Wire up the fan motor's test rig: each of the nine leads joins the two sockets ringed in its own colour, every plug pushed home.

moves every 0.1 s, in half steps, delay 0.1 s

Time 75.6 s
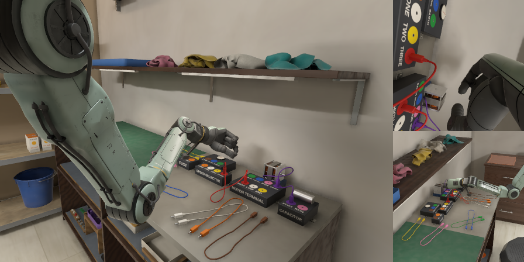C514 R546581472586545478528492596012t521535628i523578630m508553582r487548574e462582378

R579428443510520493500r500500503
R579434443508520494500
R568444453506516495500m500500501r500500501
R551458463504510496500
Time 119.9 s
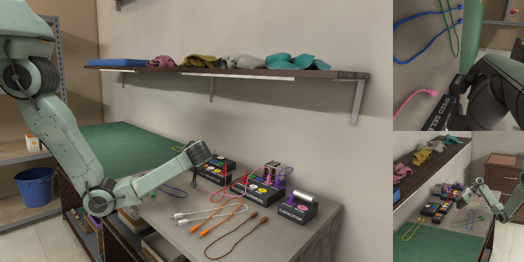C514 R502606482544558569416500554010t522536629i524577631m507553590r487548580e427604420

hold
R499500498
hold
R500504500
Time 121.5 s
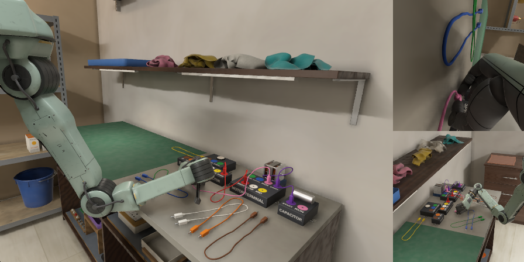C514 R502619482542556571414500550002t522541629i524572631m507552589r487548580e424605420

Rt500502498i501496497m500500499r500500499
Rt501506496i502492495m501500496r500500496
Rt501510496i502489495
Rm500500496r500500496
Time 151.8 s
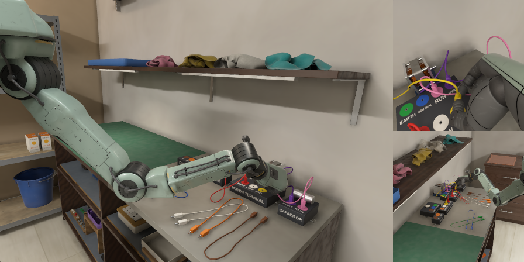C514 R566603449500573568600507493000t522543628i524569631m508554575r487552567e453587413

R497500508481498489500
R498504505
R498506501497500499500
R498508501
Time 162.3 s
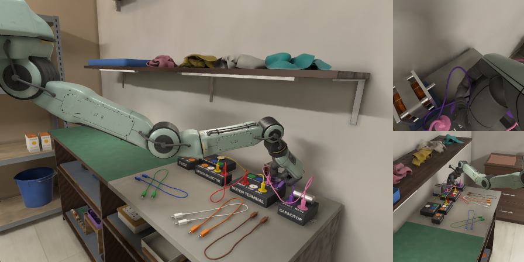C514 R585603459490586551593526473000t521549627i527561629m508553578r487551569e475557425

R511498490493524499500t501497501i497505501m500499509r500497508
R506502495493526499500t501495501i499506501m500502507r500499506
R501504497490526498500i499502500
R497508499490528498500t500495500i499506500r500501502
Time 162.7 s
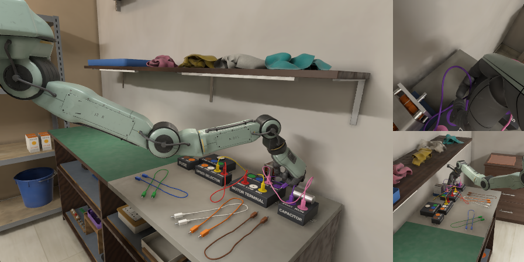C514 R587603457500588547586524455000t522545628i525568631m508552588r487548579e475557428

R493512499490530498500t500493501i498509500m500500501r500500501
R489510501490530498500t500493501i498510500
R487508502491530500500t500495500m499500501
R487506500491530500500i500501500
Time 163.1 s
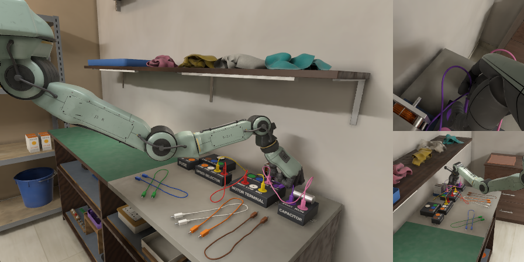C514 R586605456511591540574519435008t522538629i523578631m508552590r487548580e471562433

R487502497490530498500i500498500
R489500496490528498500
R490498494491526500500i500498500
R490496494492524502500m501500500
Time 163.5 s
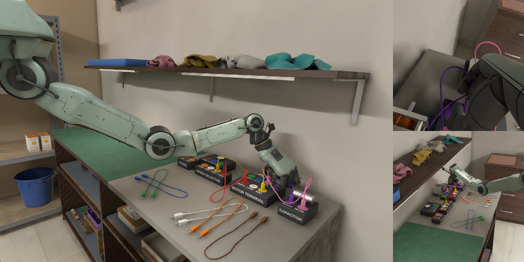C514 R584605455520593530557514419010t522536628i523578631m507552590r487548580e469563438

R494496492493520499500
R496498493495516498500
R496502496496512500500
R497502499
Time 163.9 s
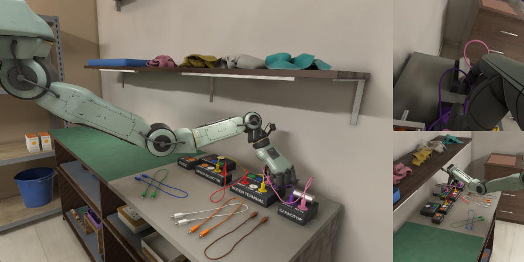C514 R583605453524594523545510411009t522536628i523577631m508552590r487548580e470561441

R500506500
R501510502
R499512503
hold
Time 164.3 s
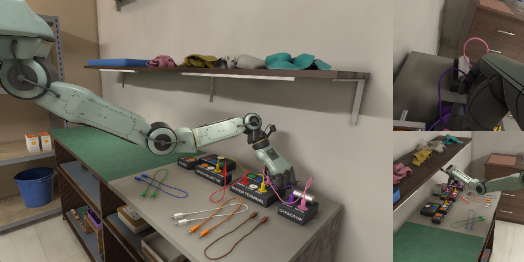C514 R583606454524595521544509411009t522536628i523577631m508552590r487548580e470560442

hold
hold
R498492501498502501500t500499500i500501500
R497486504497502499500t500498500i500502500
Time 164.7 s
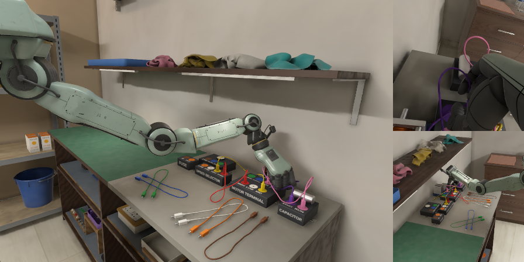C514 R582607454524595521544509411009t522536628i523577631m508552590r487548580e470561442

R496484506494500496500t500495500i499505499
R496484504491498496500t500498501i500502500
R494484505491498496500t500495501i499504500
R495482507488496495500i500502500
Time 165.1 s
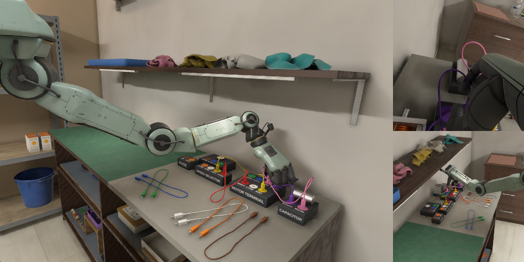C514 R582603454527595516544503410013t522534629i523580630m508552590r487548580e469561444

R496482506487494493500t500491500i499505500
R497482504488492495500t500494500i500501500
R499484503488488495500t501492500i500503500
R500484500489486492500t501494500i500502500
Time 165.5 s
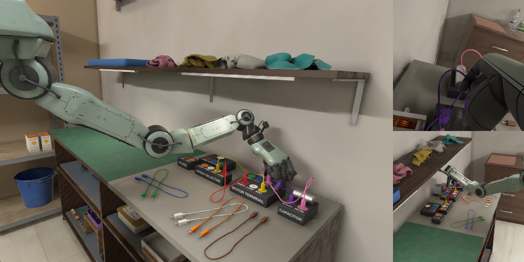C514 R581600455530595509549493413021t522528629i523584631m508552590r487548580e466564445

R502484499489486492500t500491500i499506500
R503484496489484492500t500495500i500503500
R504482496490482494500t499497502i499505502
R504482494493482495500t499502501i499502501
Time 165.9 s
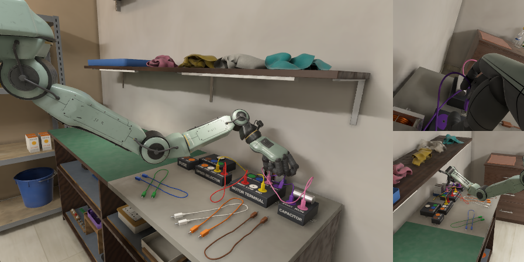C514 R582596454534594505558483421032t522520629i522588631m508552590r487548580e463569445

R505478493495482494500t498499507i498505506
R505480493496482496500t496496511i498506510
R504482496499484498500
R503484496500488500500t499497505
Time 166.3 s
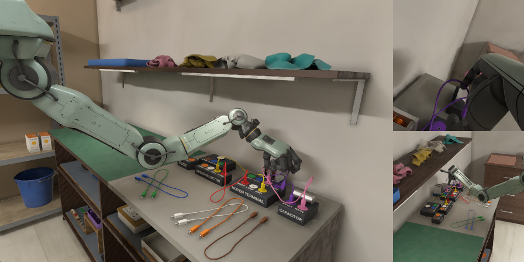C514 R583592453537593506568478430038t519517638i520596640m508552590r487548580e461573442

R501490497500492500500t498500501
Rt499500500
Rt501500500
hold
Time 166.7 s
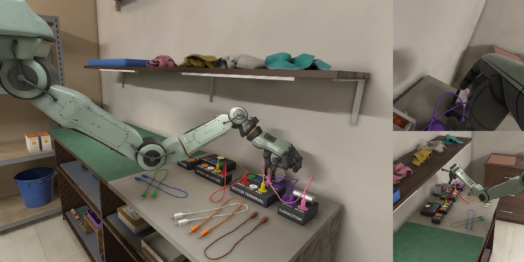C514 R583590453536593508571478434039t517516641i520596642m508552590r487548580e461574440

R502502499t502501496i500499497
R509504496495494503500t501503499i500498500m500500499
R517504489487488506500t501509499i501491499m500500497r500500497
R523504484482482509500t501502496i501498496m499500500r500500499
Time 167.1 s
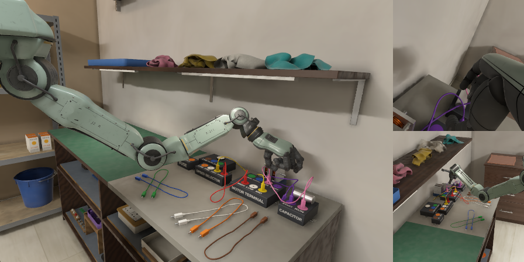C514 R585591452535594506574477437037t520518639i520595641m508552590r487548580e462573440

R527506482479480508500t502503489i502496489r500500501
R527508482479478508500t502504490i502497490r500500502
R528506484480478510500t502508494i502493494r500500501
R524506486482482509500t500503501i500498500m501500499r500500499
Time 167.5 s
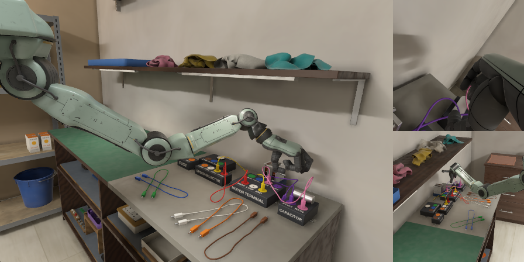C514 R590592448527596497584474453027t522524629i522588631m507552590r487548580e466568438

R521504487485486505500t500496500i500499500m501500500r500500499
R510504493492492502500t500498499i500498500r500501500
R502500499498496501500t500500499r500500501
Rt500503500
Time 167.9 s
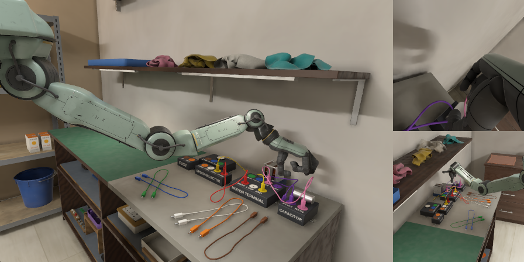C514 R594593445524597490589474463025t522525629i522585630m508552590r487549579e470563437

Rt500504500
R500502500t501505499i501495499m500500497r500500497
R499512498t500502500i500498500m499500500r500500499
R499522498t500503500i500497500
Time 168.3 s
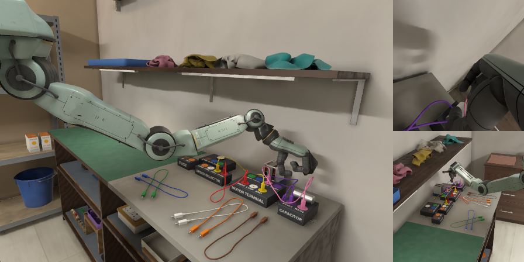C514 R594593445524597490589474463018t522529628i523581630m508552588r487548579e470563437

R501526497499502498500t500503501r500500502
R501526497i500497500m500500501r500500501
R499524498500500500500t500504500i500497500
R501518497t500501499i500499500
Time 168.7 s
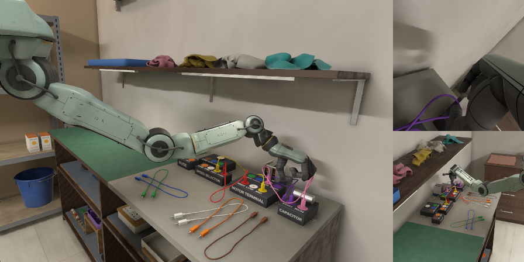C514 R594599445524597490589474463014t523532629i523579630m507552590r487548580e469565437

R501510497t500502498i500497499m500500499r500500499
Rt500499500i500499500m500501500r499500500
Rt500499500r500500501
Rt500502500i500497500m500500499r500500499
Rt500501500i500499500m500500501r501500500
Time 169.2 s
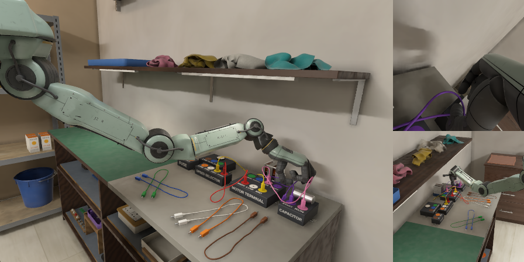C514 R594601444524597490589474463011t522534628i524576630m508552589r486548579e468565437

Rt500504500i501496500
Rt500504500i501496500m500500501r500500501
hold
Rt500503500i500495500
Ri500496500
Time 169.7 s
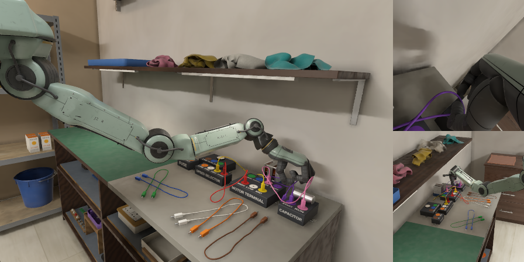C514 R594601444524597490589474463005t523538628i525572630m508552590r487548580e468565437

Rt500502500i500496500
Rt500503500i501495500
Rt500504500
Ri500495500
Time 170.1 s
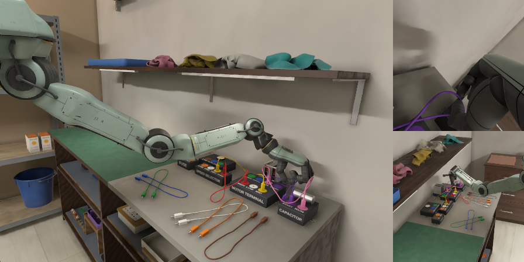C514 R594601444524597490589474463000t523541628i525567631m508552590r487548580e468565437

Rt500504500i500495500
Rt500504500
Rt500505500i501495499
Rt500505499
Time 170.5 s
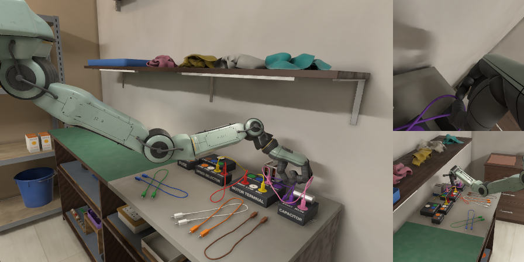C514 R594601444524597490589474463000t522544629i525563631m508552590r487548580e468565437

Rt500501499i500499499
Rt501505497i501495497m500500498r500500498
Rt501509495i502491495m500500496r500500496
Rt501512494i502489493
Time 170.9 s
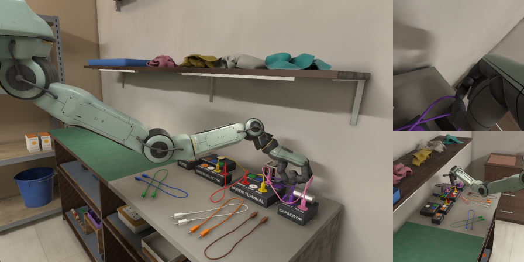C514 R594601444524597490589474463000t522545629i525562631m508552589r487548579e468565437

Rt501511494m500500496r500500496
Rm500500496r500500497
Rm500500496r500500497
Rm500500496r500500497
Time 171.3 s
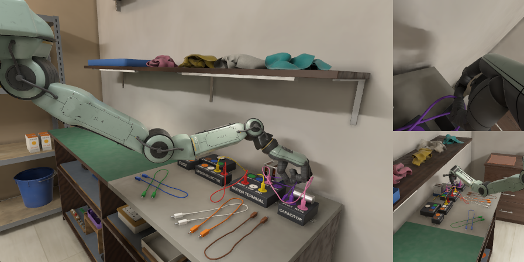C514 R594601444524597490589474463000t523547628i528561630m508552583r487549574e468565437

Rm500500496r500501497
Rm500500496r500501497
R496494502500504500500m500500497r500501497
R493486504499512498500m500501497r500501497
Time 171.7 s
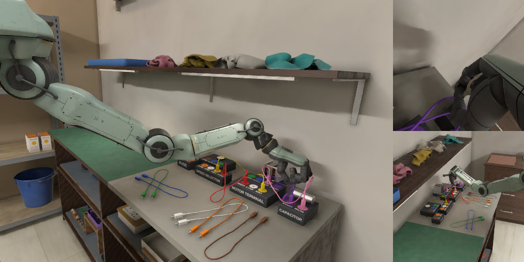C514 R594601444524597490589474463000t523547628i528560630m508552578r487549571e468565437

R492480506499518498500
R490476507499520498500m500501498r500502498
R487474509498520496500
R484472508496520496500
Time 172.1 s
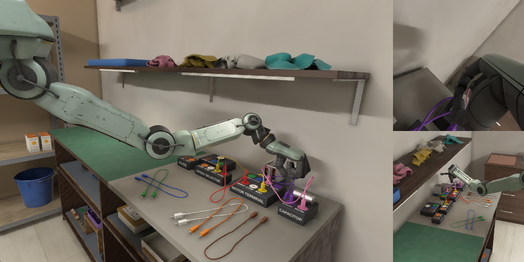C514 R592596445524596486583472451000t523547628i528560630m508554576r487551568e469563440

R482466509496520496500
R482462509496520496500
R483462506496516496500
R481462503496514496500
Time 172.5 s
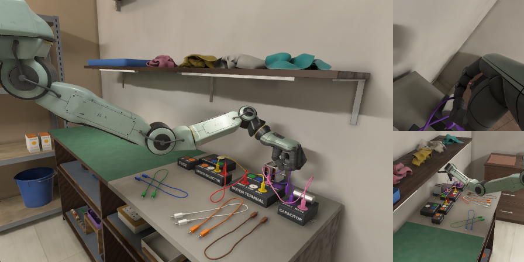C514 R588589447526595480573467440000t523547628i528560630m508554575r487552567e468561445

R478460496496510496500
R475458490494504496500
R473464482
R472472476
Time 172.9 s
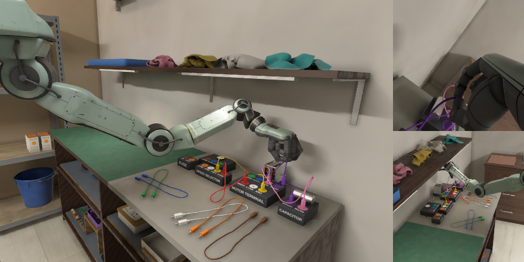C514 R583580445528593475569463437000t523547628i528560630m508554575r487552567e467563447

R468484467500496500500
R465488462500492500500
R463494458500488500500
R466498454501482502500
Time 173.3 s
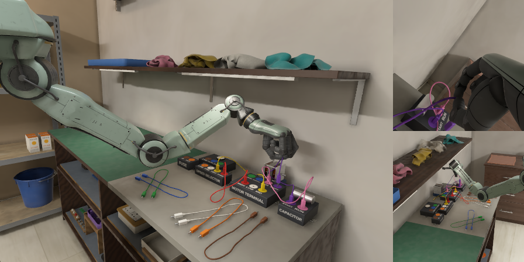C514 R576576438529593477571463441000t523547628i528560630m508554575r487552567e462571443

R470504453502474504500
R473504451503466505500
R478506451503462505500
R483508453503460505500
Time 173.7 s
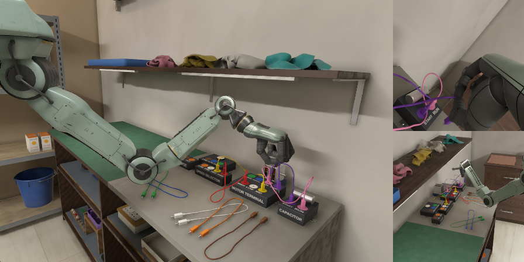C514 R569577428531594485584465457000t523547628i528560630m508554575r487552567e456582433

R487512453501456506500
R493514454500456504500
R494514456502456504500
R493514459502456504500
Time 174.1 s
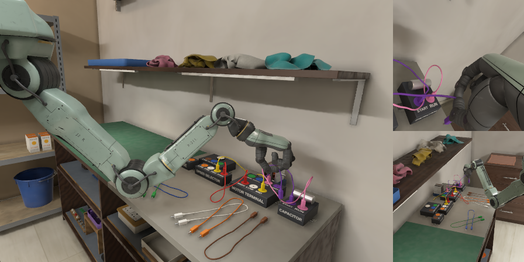C514 R567580418531595495594469487000t523547628i528560630m508554575r487552567e452587420

R495516462502458504500
R496518466503460505500
R497518468501462506500
R496520469500462504500
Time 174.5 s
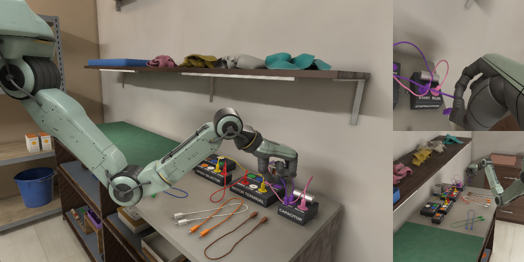C514 R565583410528596505594472518000t523547628i528560629m508554575r487552567e452587408

R496518473500462504500
R495518476500464504500
R496516478499466503500
R495516480499468503500
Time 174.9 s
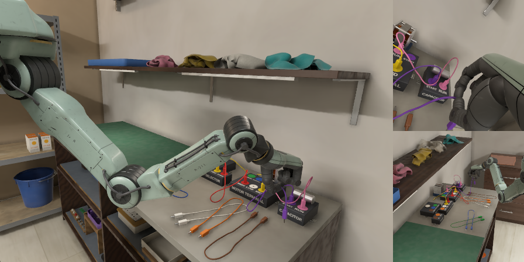C514 R564587405523597511586475544000t523547628i528560629m508554575r487552567e455583399

R494514483499470503500
R492516484499470503500
R492518488499472503500
R491520491499476503500
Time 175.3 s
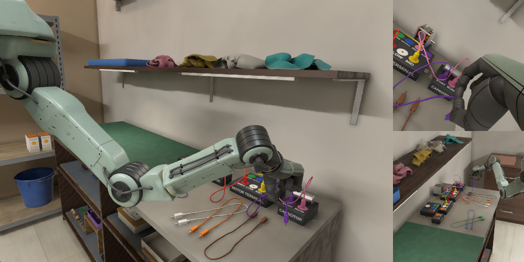C514 R562591401518597515574477564000t523547628i528560629m508554575r487552567e458579393

R490518494497478504500
R487520497497480504500
R491514500498486501500
R496506500
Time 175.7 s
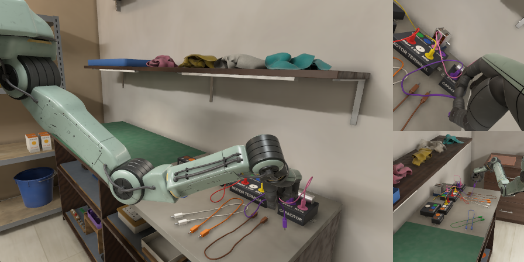C514 R560595400513598516563479575000t523547628i528560629m508554575r487552567e460575391

hold
hold
hold
hold
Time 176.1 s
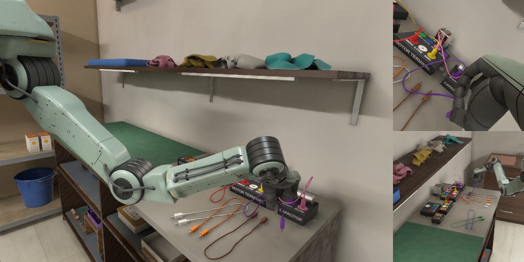C514 R559596400514598516562479576000t523547628i528560629m508554575r487552567e460575390

hold
hold
R505500493500498500500
R511502486501496502500
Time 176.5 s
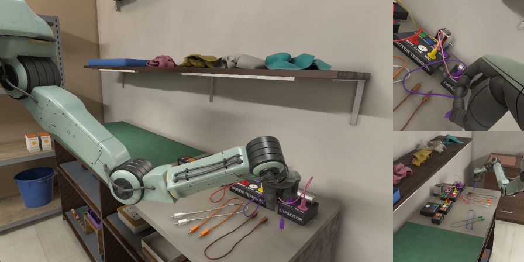C514 R559596400513598516562479576000t523547628i528560629m508554575r487552567e460575390

R512504483499494503500
R512506483498490501500
R508510485496486502500
R503514487496484502500
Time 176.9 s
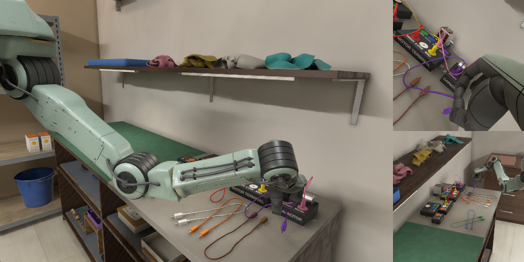C514 R562597396511598516557480580000t523547628i528560629m508554575r487552567e463569388

R497518495496484502500
R491522500496486502500
R486522507496490502500
R479522513496492502500
